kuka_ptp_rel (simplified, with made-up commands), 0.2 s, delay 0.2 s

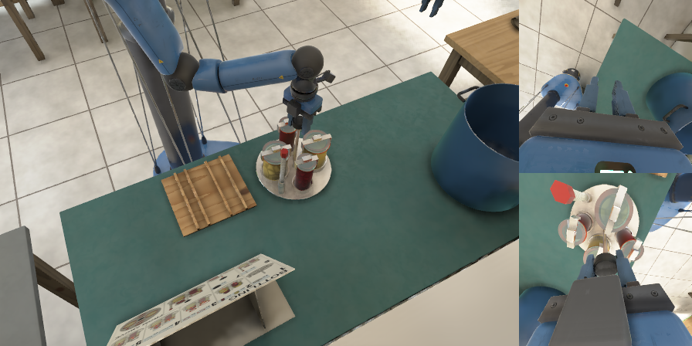R joints -27 13 96 1 -108 125, 461 -19 215, -1 1 -100, -99 13 1, 38. L joints 35 49 51 0 -100 -139, 589 568 307, 0 0 -100, 97 -25 0, 28. Torso joints 816. Base. Camera 765 -653 1013, -32 45 -83, 82 57 0

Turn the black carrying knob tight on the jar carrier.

R: PTP_REL {A1 -0.08, A2 0.05, A3 -0.08, A4 -0.12, A5 0.05, A6 16.39}
R: GRIP(53.2)
